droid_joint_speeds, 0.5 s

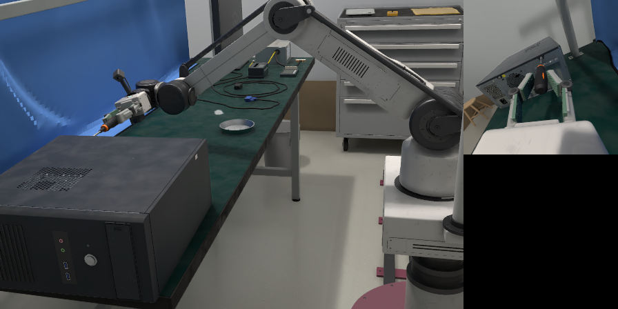R joints 8 57 124 90 100 106, 832 134 152, -3 100 0, 96 3 -28, 27. Torso joints 111. Camera 163 1339 563, 26 -89 -37, -96 -26 -6

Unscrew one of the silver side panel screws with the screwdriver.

[0.00, 0.01, -0.01, 0.00, 0.00, 0.00, 1.00, 0.000]
